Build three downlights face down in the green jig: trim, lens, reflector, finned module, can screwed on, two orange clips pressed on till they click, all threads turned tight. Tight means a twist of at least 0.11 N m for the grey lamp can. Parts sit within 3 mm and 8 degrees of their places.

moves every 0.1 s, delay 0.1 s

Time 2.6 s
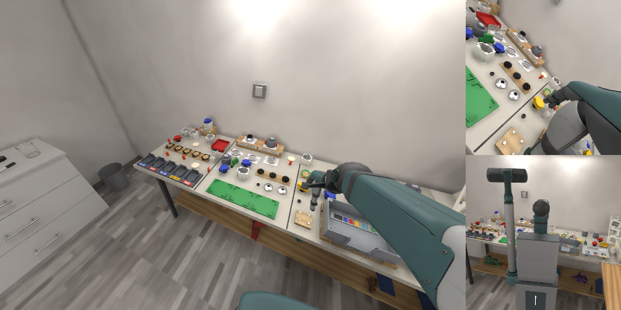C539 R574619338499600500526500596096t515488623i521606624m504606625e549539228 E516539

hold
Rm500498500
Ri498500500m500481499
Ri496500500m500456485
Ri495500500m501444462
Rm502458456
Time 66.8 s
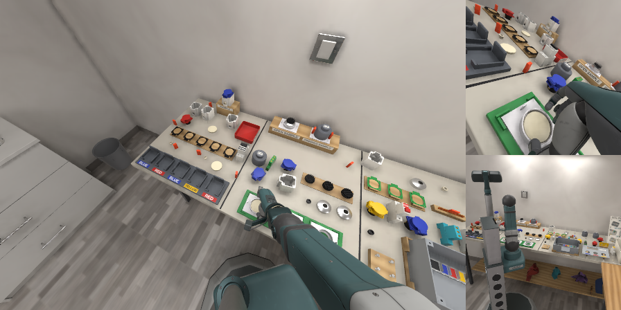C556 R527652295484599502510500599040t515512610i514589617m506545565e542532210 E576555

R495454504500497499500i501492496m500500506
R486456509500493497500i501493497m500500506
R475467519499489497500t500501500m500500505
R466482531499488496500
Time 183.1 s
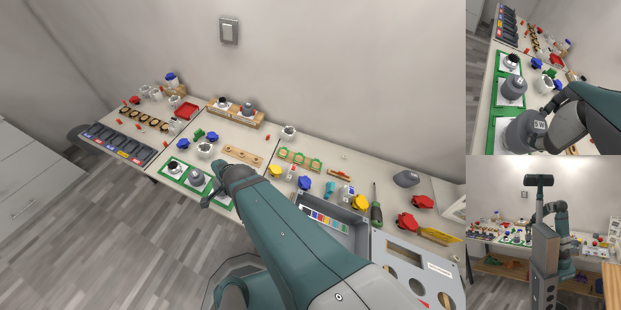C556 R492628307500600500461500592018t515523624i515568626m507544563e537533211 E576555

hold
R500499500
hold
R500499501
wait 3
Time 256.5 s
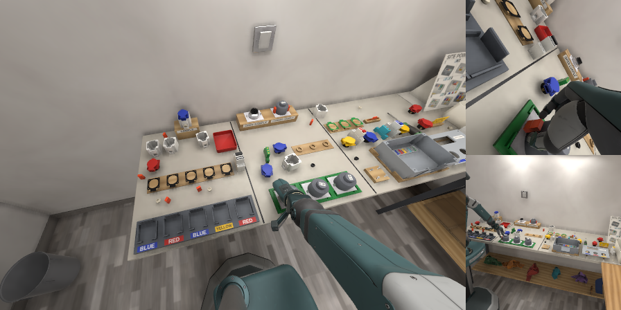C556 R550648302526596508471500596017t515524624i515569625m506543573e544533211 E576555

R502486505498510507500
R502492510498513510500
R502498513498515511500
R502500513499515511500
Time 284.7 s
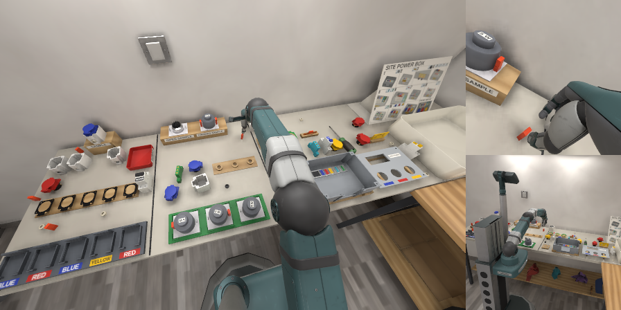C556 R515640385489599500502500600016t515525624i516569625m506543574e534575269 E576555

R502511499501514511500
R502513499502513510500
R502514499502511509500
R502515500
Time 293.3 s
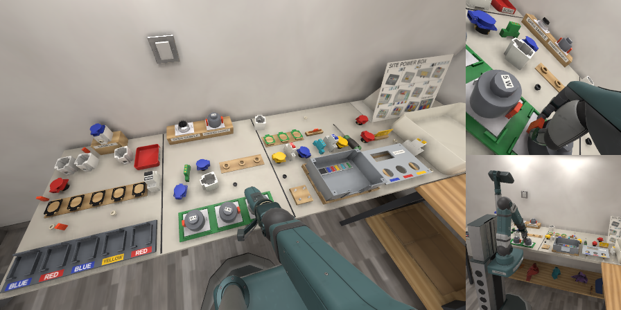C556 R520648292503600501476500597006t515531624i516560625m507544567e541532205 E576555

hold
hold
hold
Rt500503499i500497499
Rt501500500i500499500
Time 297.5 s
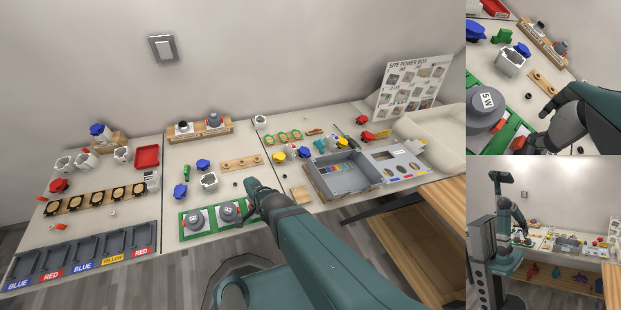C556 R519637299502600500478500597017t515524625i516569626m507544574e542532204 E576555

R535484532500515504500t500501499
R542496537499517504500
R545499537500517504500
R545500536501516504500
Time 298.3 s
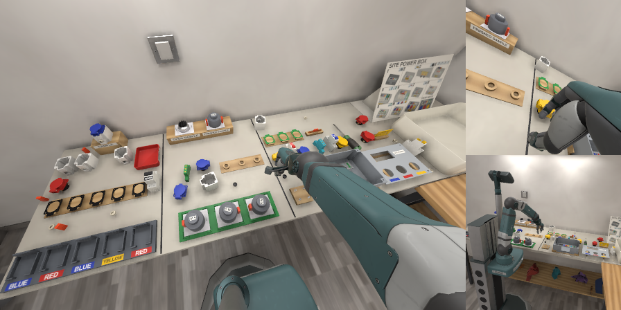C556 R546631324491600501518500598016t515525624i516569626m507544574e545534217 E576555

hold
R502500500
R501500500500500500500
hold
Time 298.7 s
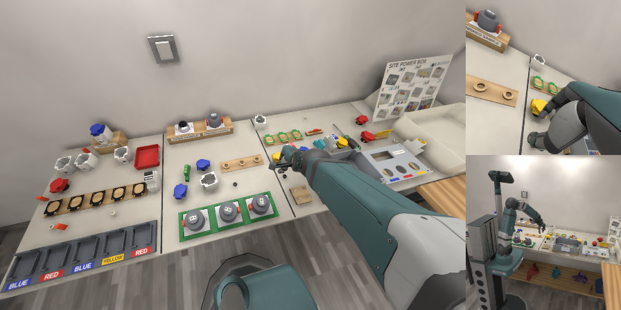C556 R549631326491600502520500598016t515525624i516569626m507544574e545535220 E576555

hold
hold
B497500500
B492500500
B485500500
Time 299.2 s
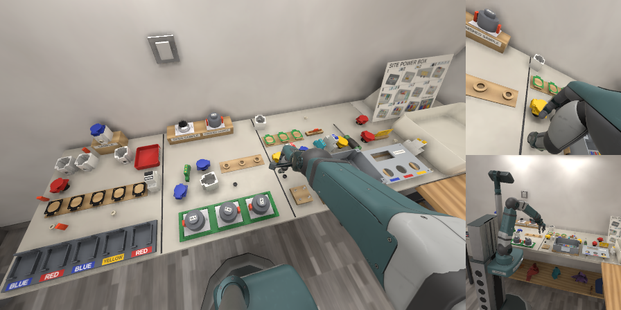C556 R549631326491600502520500598016t515525624i516569626m507544574e545535220 E576555

B479500499
B474500499
B468500499
B462500499
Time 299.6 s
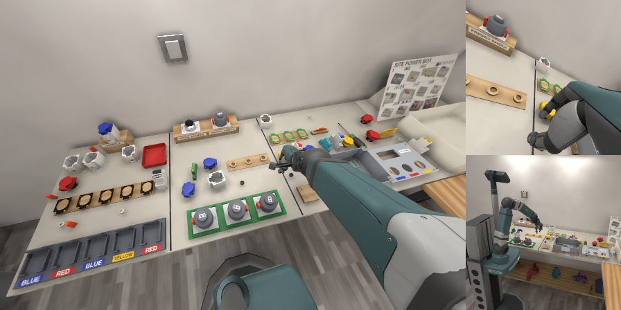C556 R549631326491600502520500598016t515525624i516569626m507544574e547535220 E576555

B456500499
B452500500
B447500500
B443500500
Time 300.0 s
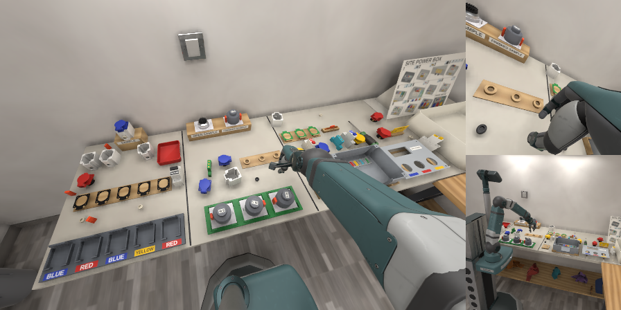C556 R549631326491600502520500598016t515525624i516569626m507544574e548535221 E576555

B438500500
B435500500
B431500500
B429500500
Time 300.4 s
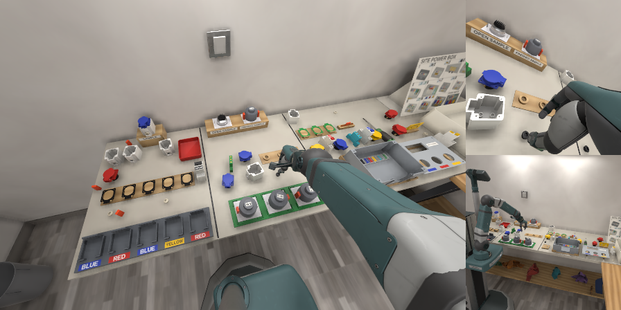C556 R549631326491600502520500598016t515525624i516569626m507544574e549535221 E576555

B426500500
B424500500
B423500500
B422500500
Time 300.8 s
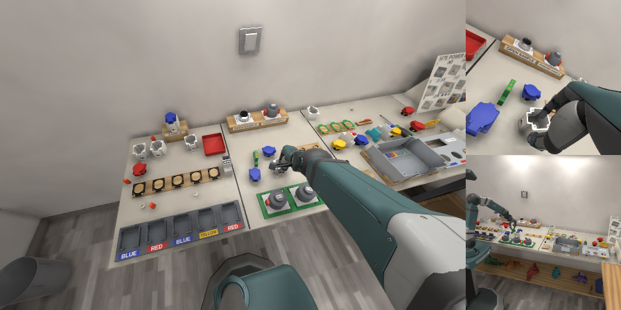C556 R549631326491600502520500598016t515525624i516569626m507544574e545535220 E576555

B421500500
B421500500
B422500500
B424500499
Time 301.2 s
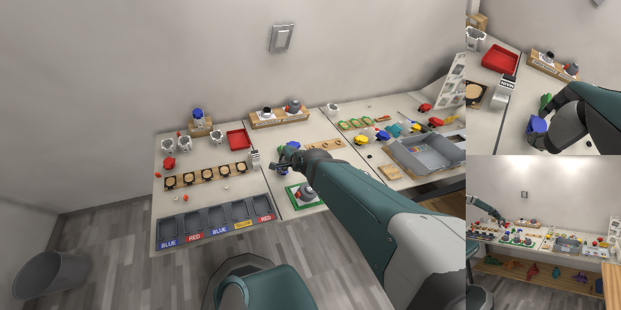C556 R549631326491600502520500598016t515525624i516569626m507544574e546535220 E576555

B425500499
B426500500
B429500500
B432500500
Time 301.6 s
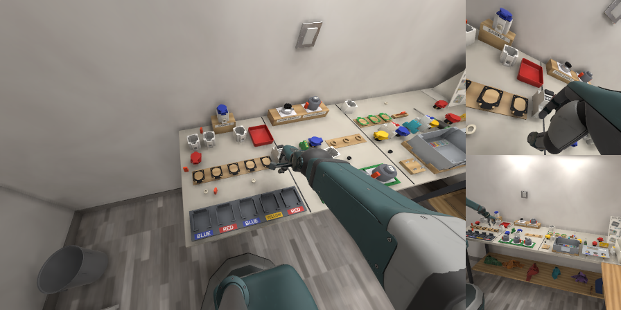C556 R549631326491600502520500598016t515525624i516569626m507544574e549535221 E576555

B435500500
B438500500
B443500500
B448500500
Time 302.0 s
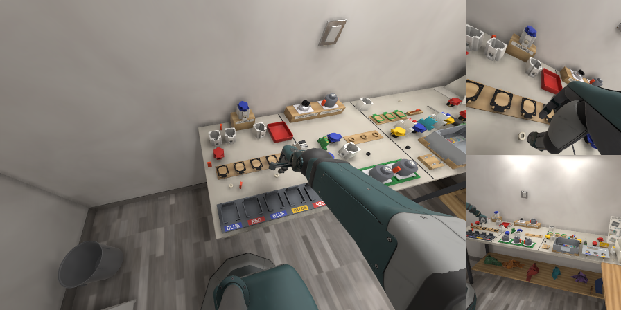C556 R549631326491600502520500598016t515525624i516569626m507544574e549535221 E576555

B453500500
B458500500
B463500500
B468500500
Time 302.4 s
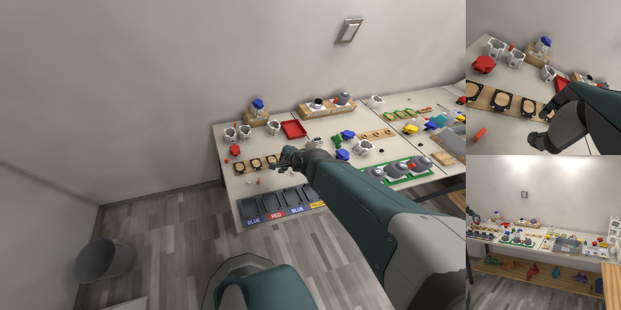C556 R549631326491600502520500598016t515525624i516569626m507544574e548535221 E576555

B474500500
B481500500
B487500500
B493500500
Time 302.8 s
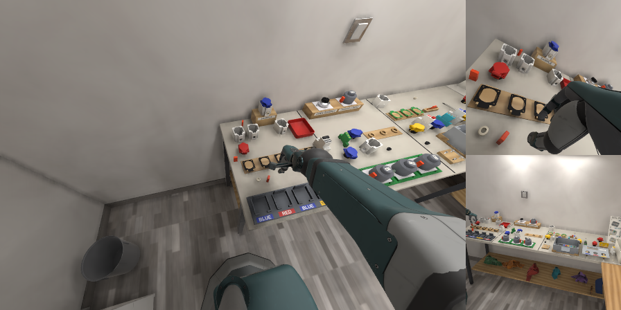C556 R549631326491600502520500598016t515525624i516569626m507544574e546535220 E576555

hold
hold
hold
hold
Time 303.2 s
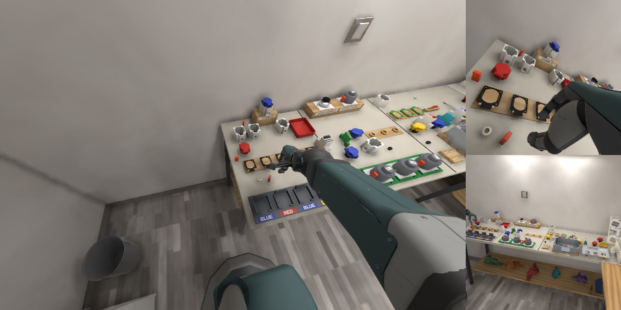C556 R549631326491600502520500598016t515525624i516569626m507544574e545535220 E576555

R489515497500499501500
R480530494500498501500
R482540495501498501500
R490540497
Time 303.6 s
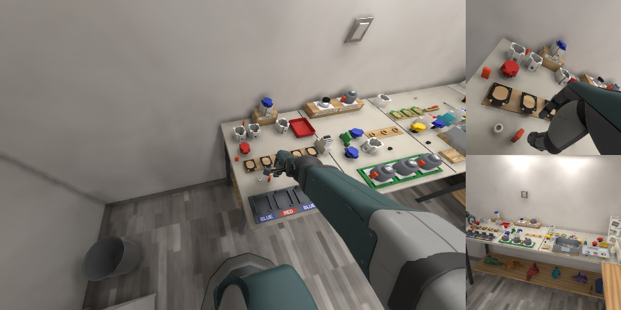C556 R544639325490599502518500598016t515525624i516569626m507544574e545535222 E576555

R496534498
R498524499500500500500
R499512500
hold
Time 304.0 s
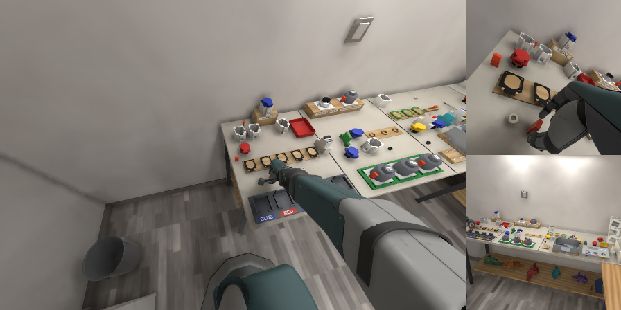C556 R543651324489599502518500598016t515525624i516569626m507544574e545538230 E576555

R500500500500500500500
Rt500504500i500494499
hold
Rt500504500i500494500
Rt500504500i500496500
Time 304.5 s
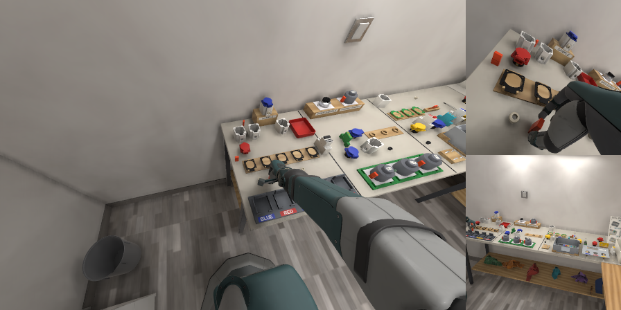C556 R543652324489599502518500598012t515528624i516565625m507544574e545539230 E576555

Ri500496500
Rt500503500i500495500
Rt499500500i500499500
Rt500504499i500496499m500500499
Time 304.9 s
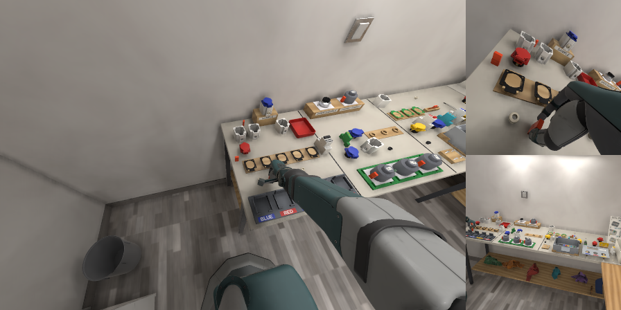C556 R543652324489599502518500598007t515531624i515561626m507544574e545539230 E576555

Ri501496498m500500497
Rt501507499i501495499
Rt501506499i501495499m500500497
Rm500500497
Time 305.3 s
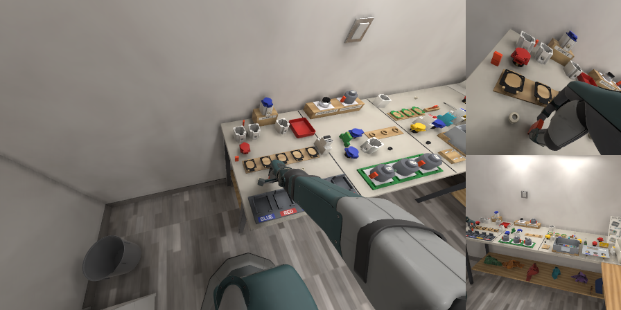C556 R543652324489599502518500598006t515531624i516560625m507544572e545539230 E576555

Rm500500497
R500497500m500500497
R500486500
R500471500
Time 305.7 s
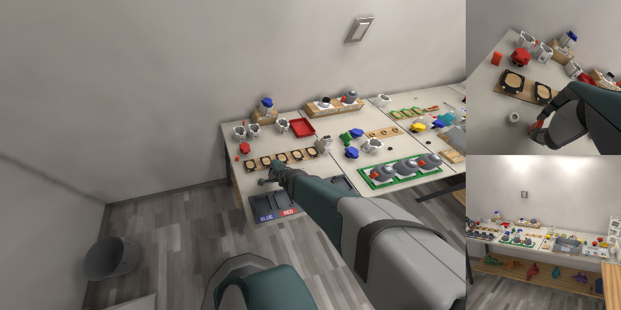C556 R543651324489599502518500598006t515532624i516561626m507544568e545539230 E576555

R499456498
R496449495500499500500
R485455483500496499500
R474467470499493499500
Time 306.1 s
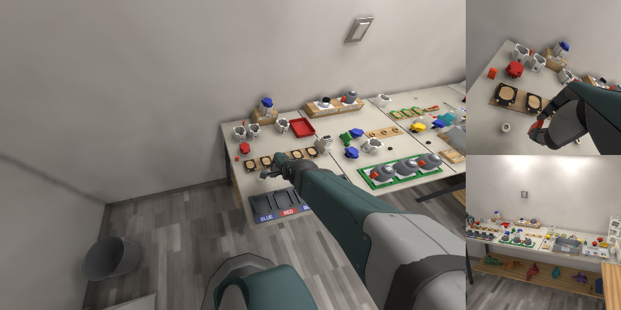C556 R542636323489599502517500598006t515532624i516561626m507544567e544535220 E576555

R466482460499491499500
R463493456499489499500
R461499456500488499500
R462500457500488499500
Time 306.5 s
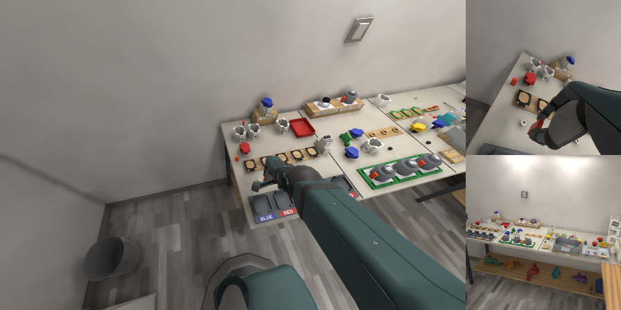C556 R530627309491600501505500600006t515532624i516561626m507544567e543531203 E576555

R467501464499490500500
R475501474499492500500
R485501486
hold
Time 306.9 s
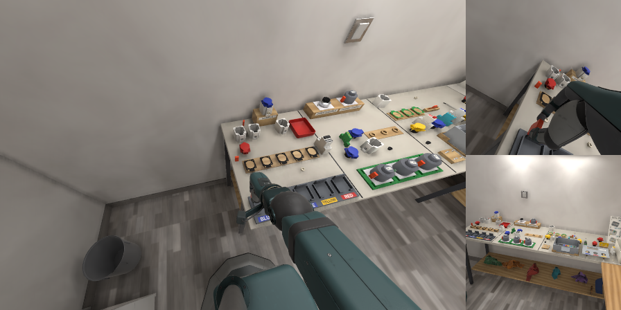C556 R519627294492600500491500600006t515532624i516561626m507544567e544531191 E576555

hold
hold
hold
hold
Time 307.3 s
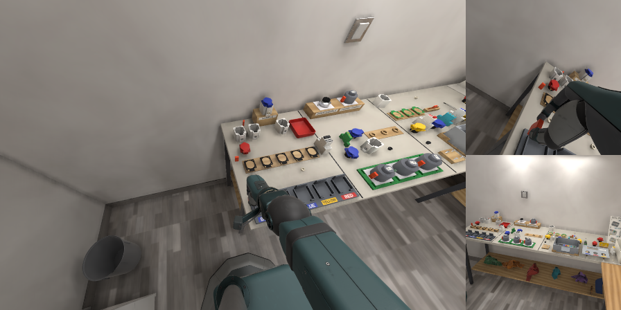C556 R517627293491600499490500599006t515532624i516561626m507544567e545531190 E576555

B501500500
B506500500
B513500500
B520500500
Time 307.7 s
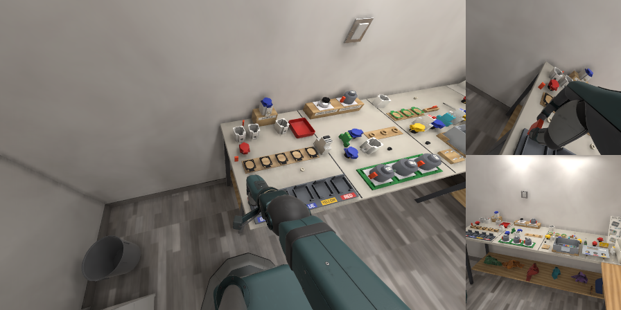C556 R517627293492600499490500599006t515532624i516561626m507544567e544531190 E576555

B527500500
B533500500
B540500500
B546500500
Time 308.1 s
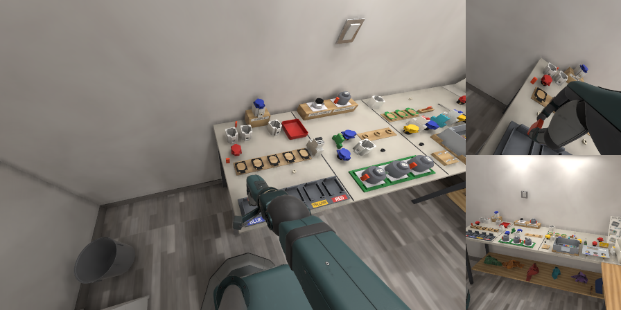C556 R517627293491600499490500599006t515532624i516561626m507544567e543531189 E576555

B551500500
B556500500
B561500500
B565500500
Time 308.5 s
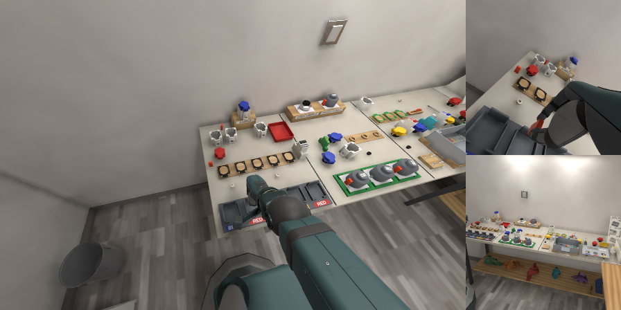C556 R517627293491600499490500599006t515532624i516561626m507544567e542531189 E576555

B569500501
B571500501
B574500500
B576500500
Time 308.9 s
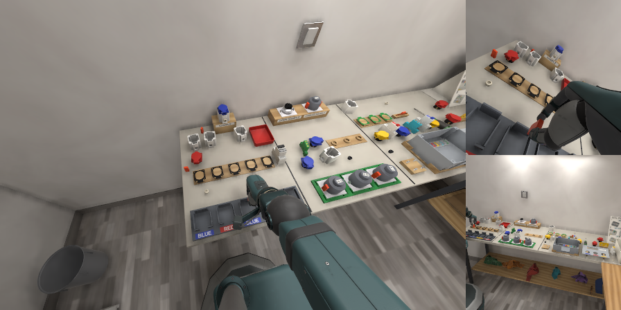C556 R517627293491600499490500599006t515532624i516561626m507544567e541531189 E576555

B577500500
B578500500
B578500500
B577500500
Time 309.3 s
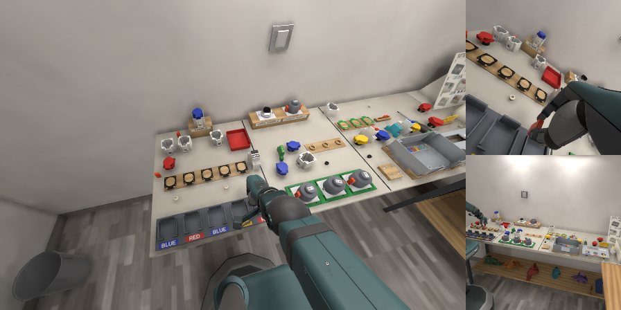C556 R517627293491600499490500599006t515532624i516561626m507544567e541531189 E576555

B575500501
B573500500
B571500500
B568500500
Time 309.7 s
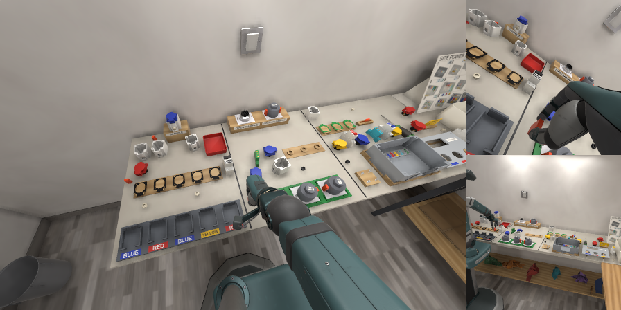C556 R517627293491600499490500599006t515532624i516561626m507544567e541531189 E576555

B564500501
B559500500
B554500500
B549500500
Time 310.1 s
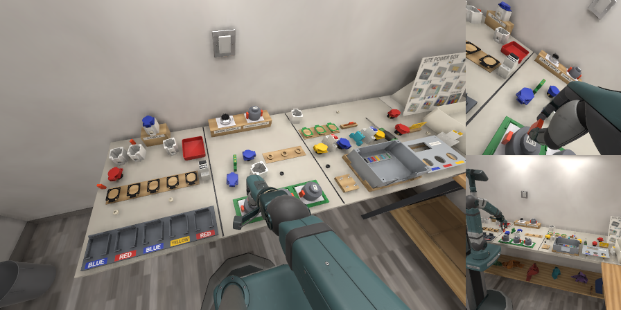C556 R517627293491600499490500599006t515532624i516561626m507544567e542531189 E576555

B543500500
B537500500
B531500500
B525500500
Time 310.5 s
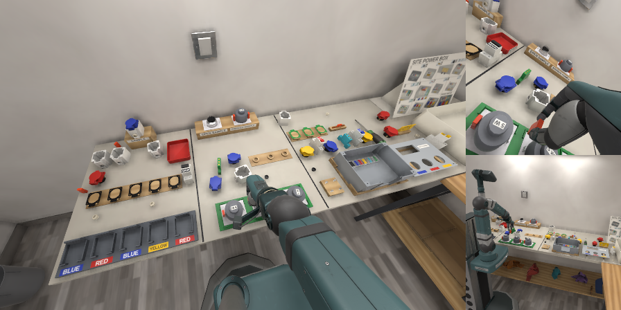C556 R517627293491600499490500599006t515532624i516561626m507544567e543531189 E576555

B518500500
B510500500
hold
hold
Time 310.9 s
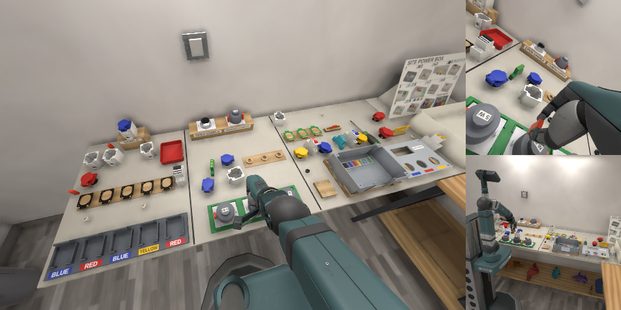C556 R517627293491600499490500599006t515532624i516561626m507544567e544531190 E576555

hold
hold
hold
hold
R491501497500497500500t502505498m500500499
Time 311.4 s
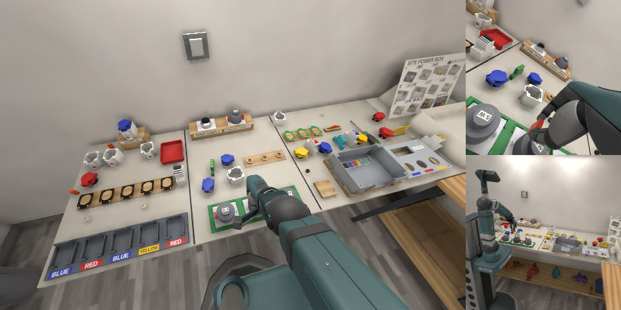C556 R517627293491600499490500599006t515532624i516561626m507544567e545531190 E576555

R481503494500494500500
R475511491500493500500
R475519491500493501500
R482521493
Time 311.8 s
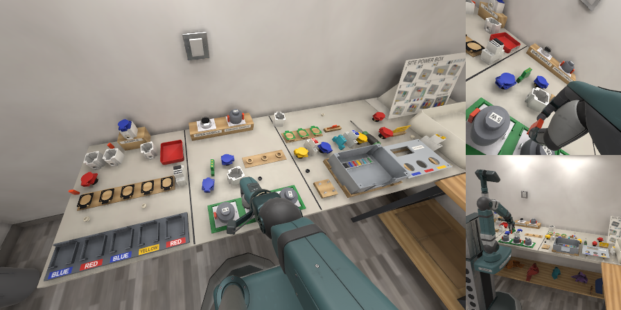C556 R510630290492600499482500598006t517532624i516561626m507544566e544531192 E576555

R490519496500498500500
R496511498500499500500
hold
hold
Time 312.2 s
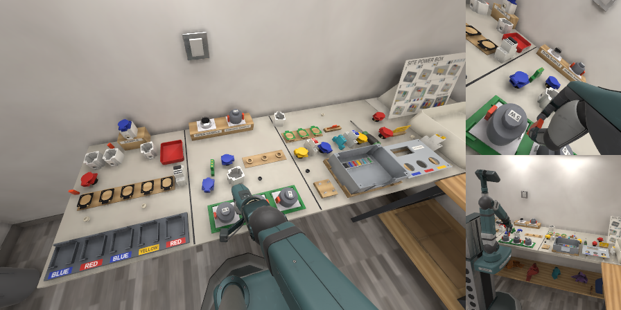C556 R506636289491600498479500598006t517532624i516561626m507544566e543531195 E576555

hold
R500512500
R500524501t499505499
R500527501
